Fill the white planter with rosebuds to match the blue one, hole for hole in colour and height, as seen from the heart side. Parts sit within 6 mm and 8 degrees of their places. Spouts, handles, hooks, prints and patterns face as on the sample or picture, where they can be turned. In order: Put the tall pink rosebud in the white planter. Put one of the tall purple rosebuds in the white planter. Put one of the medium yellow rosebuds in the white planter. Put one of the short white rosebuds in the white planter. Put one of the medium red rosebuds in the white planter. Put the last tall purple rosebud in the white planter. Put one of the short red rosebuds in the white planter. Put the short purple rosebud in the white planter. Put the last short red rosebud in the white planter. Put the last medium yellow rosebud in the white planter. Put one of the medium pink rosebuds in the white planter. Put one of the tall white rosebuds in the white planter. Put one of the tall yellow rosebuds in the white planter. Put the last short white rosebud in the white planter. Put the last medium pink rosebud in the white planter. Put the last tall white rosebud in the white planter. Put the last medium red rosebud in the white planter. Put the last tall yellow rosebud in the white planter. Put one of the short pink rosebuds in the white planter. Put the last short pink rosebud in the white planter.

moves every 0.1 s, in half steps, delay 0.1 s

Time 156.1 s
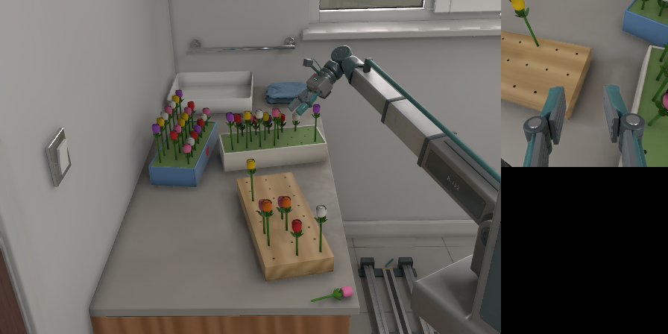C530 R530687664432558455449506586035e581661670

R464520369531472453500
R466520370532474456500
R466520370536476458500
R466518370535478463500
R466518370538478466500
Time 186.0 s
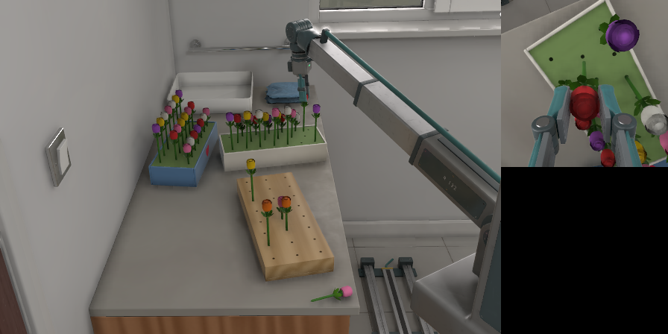C530 R541692704508599494466498406025e548642686

hold
R504508498
R506516497503500499500
R508522498
R504526500
R500530500
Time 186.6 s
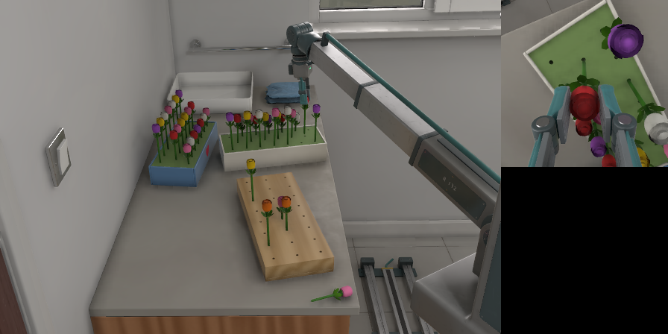C530 R542695704509600496465499406025e549644685

R500538500
R498542499
R500542500
R500534500
R500528500
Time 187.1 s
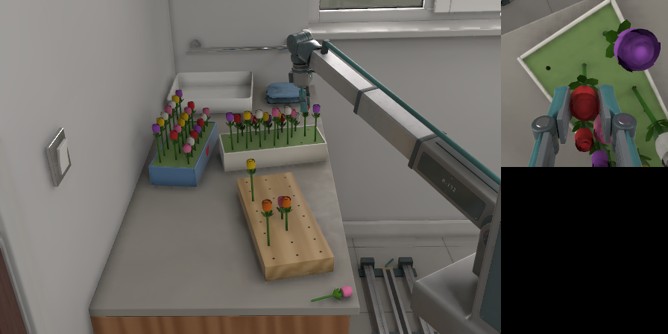C530 R542702704509600496465499406025e549651685

hold
R500510500
hold
R500502500
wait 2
R500502500500498500509
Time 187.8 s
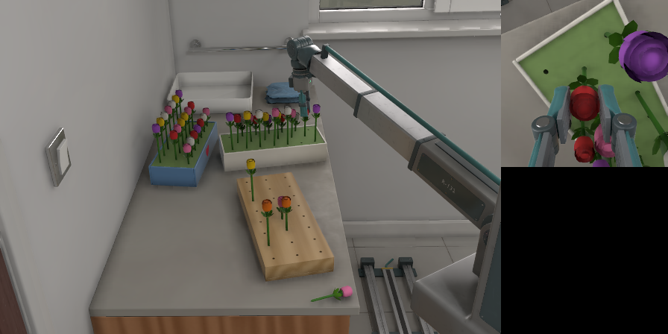C530 R542706704509600496465499406025e549655685

hold
hold
hold
R500492500
R500480500
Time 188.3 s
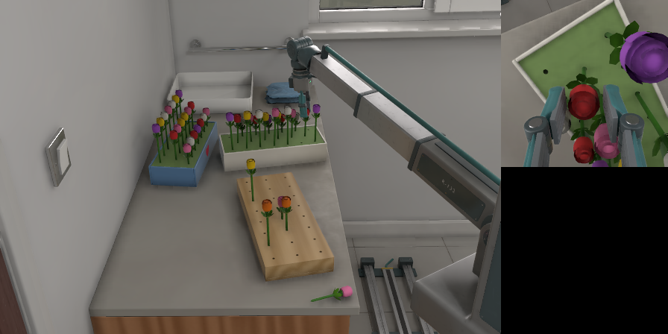C530 R542706704509600496466499406034e549655685

R497458498500498500500
R495432493500494500500
R489416475500486500500
R479416449500480500500
R470434420500472500500
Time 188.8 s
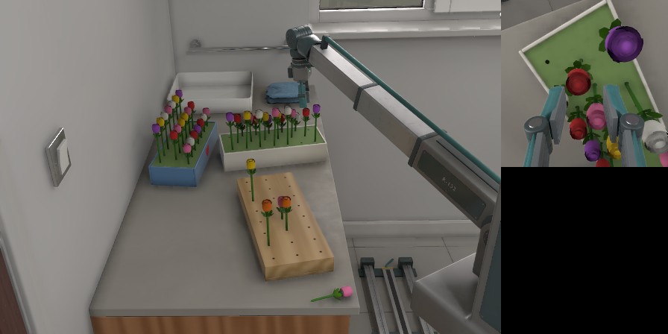C530 R541694702509600496471499404034e548646684

R460458397499468502500
R455478385499462502500
R454492379499458502500
R452500378500456500500
R450506377500454500500
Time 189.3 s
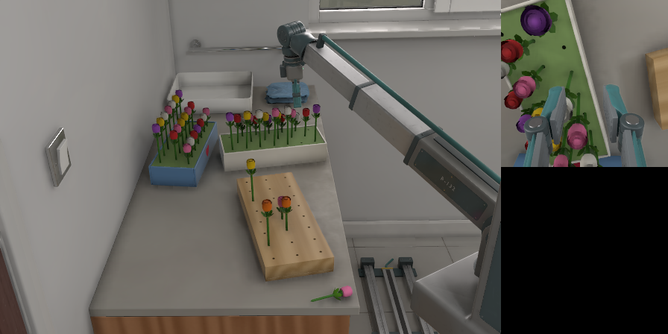C530 R532687679509600499497499400034e541638664

R449508379500454500500
R448508378499452502500
R447508380499452502500
R445508379499450502500
R444506380502452501500
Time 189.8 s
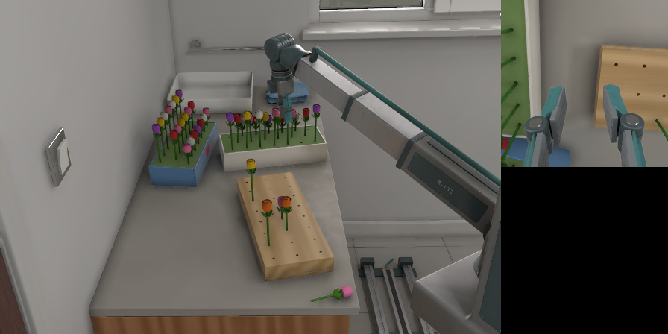C530 R521689654508600502531499405034e533640638

R443506382502452501500
R440504383500456500500
R440502383500458500500
R438498384500460500500
R435496384500462500500
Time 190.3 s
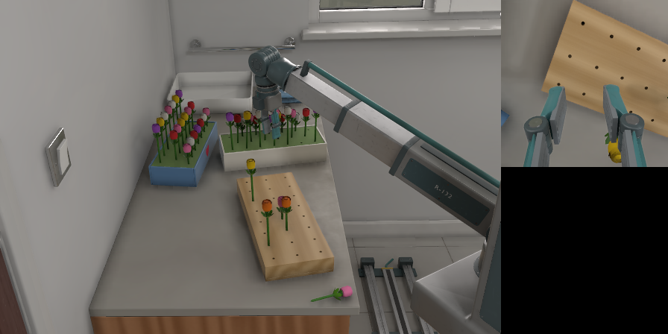C530 R508689628507600506561500421034e523641613

R435496392500468500500
R437500401497474501500
R450508423497482501500
R467518449
R483520474500496500500
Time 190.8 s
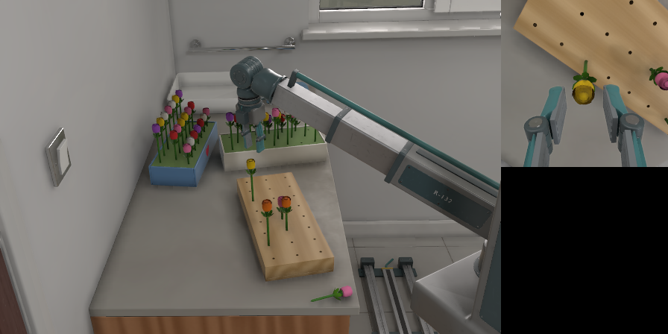C530 R495690608506600507576500435034e513641593

hold
hold
hold
hold
R496512502
R495526504
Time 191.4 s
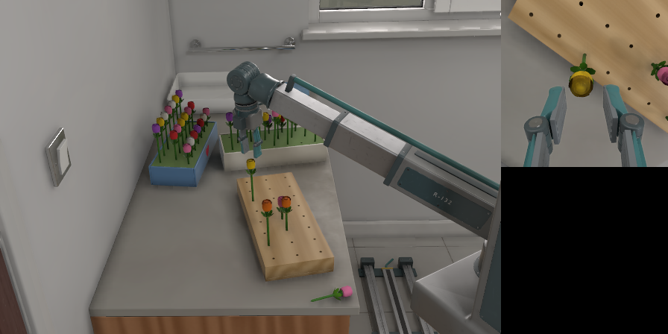C530 R494692606506600507577500436034e511643590

R494540503
R496546502
R497544501
R500536500
R500522500
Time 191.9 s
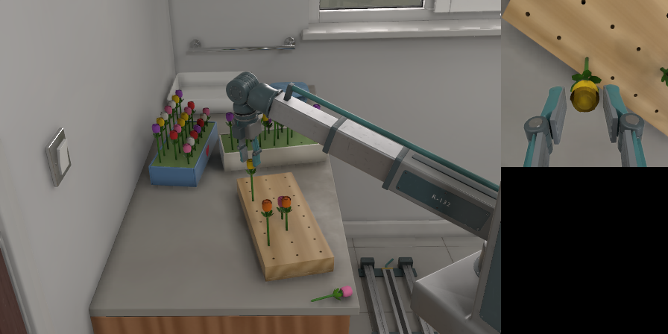C530 R493700606506600507577500436034e510650590

hold
R500504500
hold
R500502500500500500489
R500500500
hold
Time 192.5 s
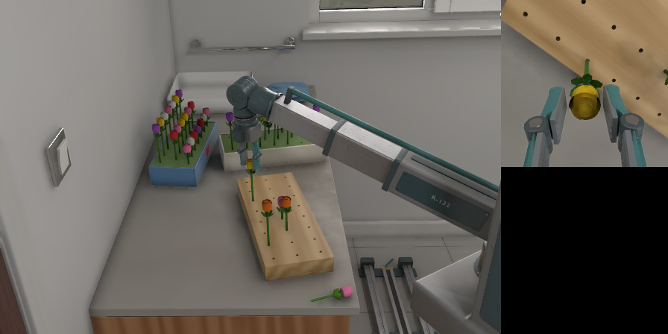C530 R493702606506600507577500436034e510652590

hold
hold
hold
R500492500500500500497
R500480500
R500454500
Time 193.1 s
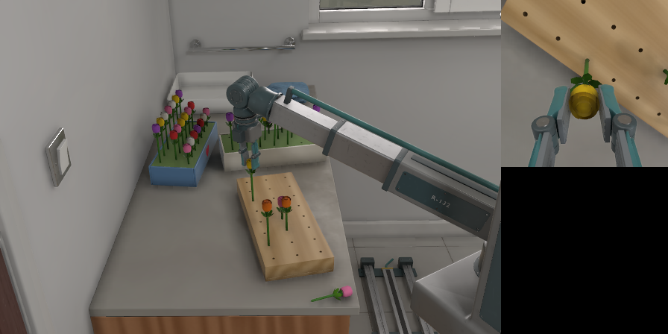C530 R493701606506600507577500436025e510652590

R500426500
R504408509
R511408525
R526426552499500502500
R541448581
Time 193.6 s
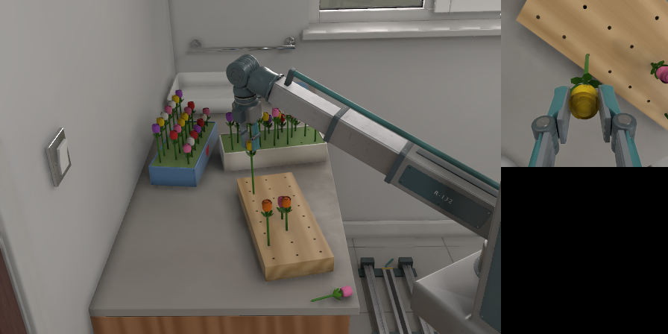C530 R494686608506600507577500436025e510639592

R553466604
R560482617
R562490621
R564492622502500501500
R564492622
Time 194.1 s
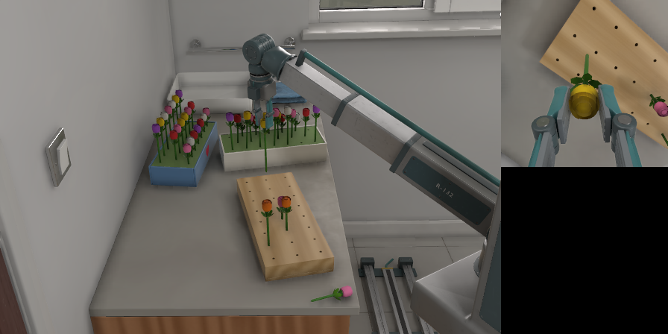C530 R505680631505600506577500436025e520632610

R564492622
R562494621502500501500
R562494621
R564494622
R564494622
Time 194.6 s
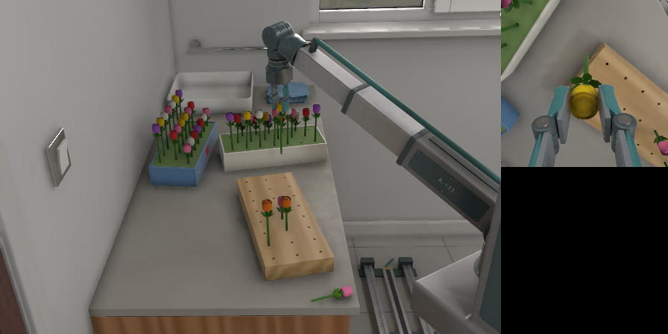C530 R519678656504600507577501436025e531631633

R564494622502500501500
R562496621
R560506613
R554520602
R541532577
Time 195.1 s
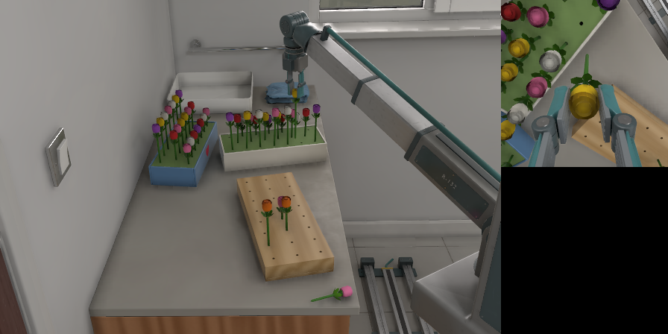C530 R532678682503600507577502436025e543630657

R524536546
R511532520
hold
hold
hold
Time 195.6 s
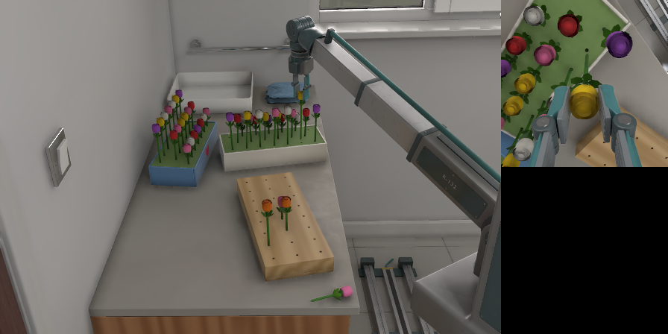C530 R537684690503600507577502436025e548635666

hold
R501508503502500501500
R504514505
R506522506
R503526502
R502532501
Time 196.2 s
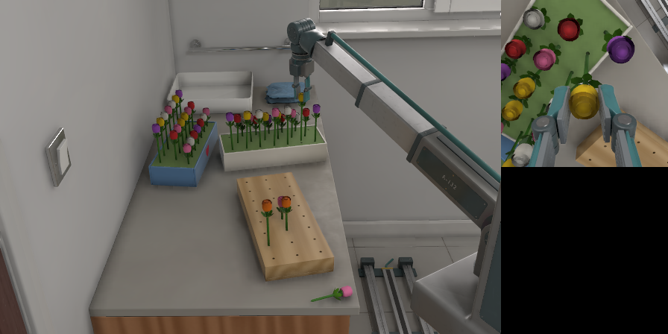C530 R537686690503600508577503436025e549637666

R500538500
R500540500
R500540500
R500534500
R500528500
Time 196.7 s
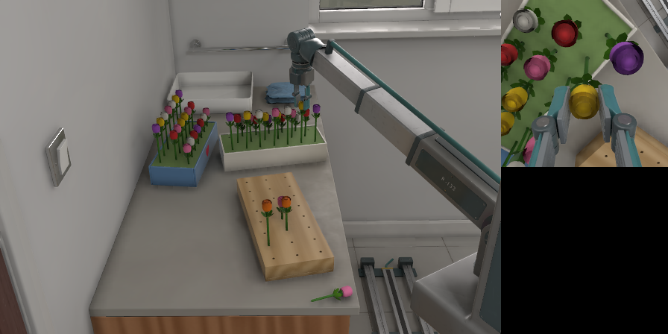C530 R538694690503600508577503436025e549644666

R500518500
hold
hold
hold
R500500500500500500510
hold
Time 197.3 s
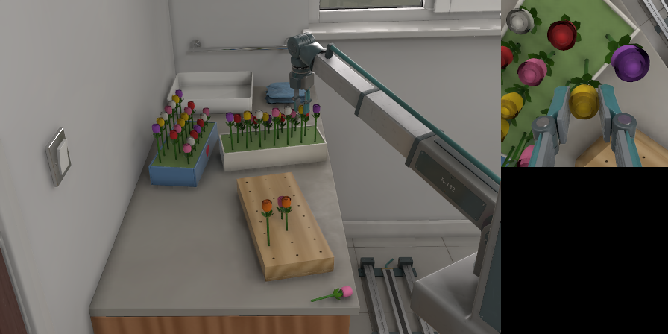C530 R538697690503600508577503436025e549647666

hold
hold
R500492500
R498478499
R496460491500498500500
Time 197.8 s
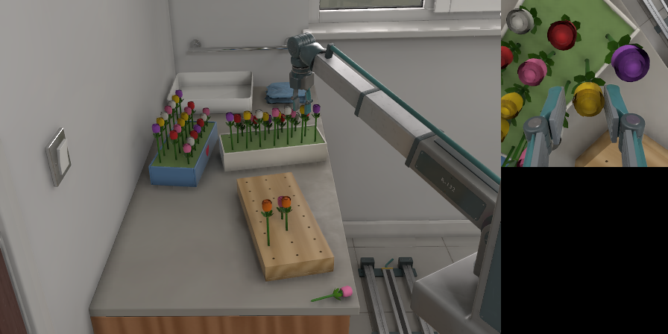C530 R538697690503600508577503436035e549647666

R488444477500492500500
R479446449500484500500
R466458414500476500500
R462480386500470500500
R462500370501464498500
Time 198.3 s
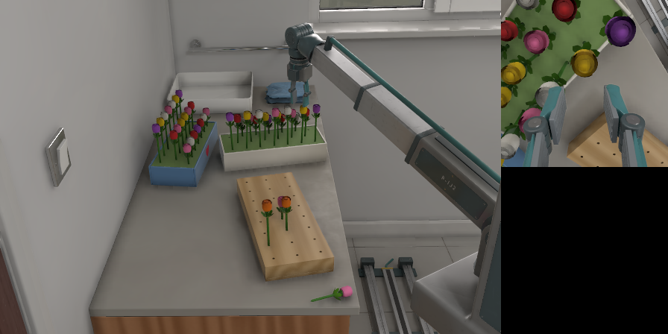C530 R534687683502600508581503442035e547638659

R465512365499460497500
R470520363499458497500
R476522362498456499500
R480524362500454500500
R483526361500452500500
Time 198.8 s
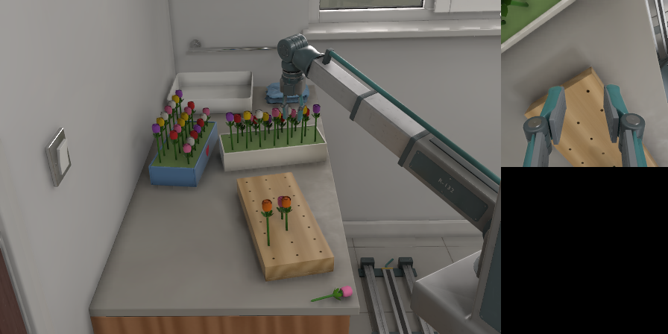C530 R527689655501600509594502467035e542641632

R484526362498452499500
R484526362498452499500
R484524362498454499500
R483522361501456498500
R481520360501458498500
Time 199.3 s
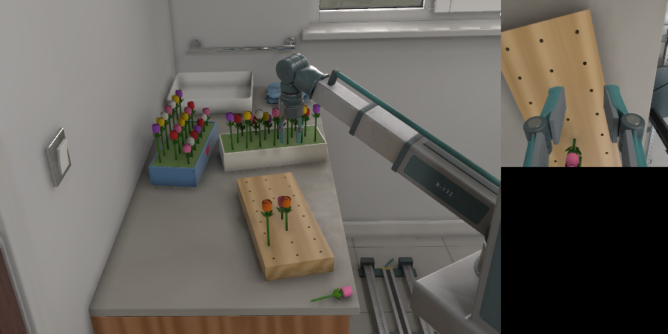C530 R523695625498600509600501502035e542646605

R478518361498462499500
R476516362498466499500
R474514365498472499500
R472518371500480500500
R476522394500488500500
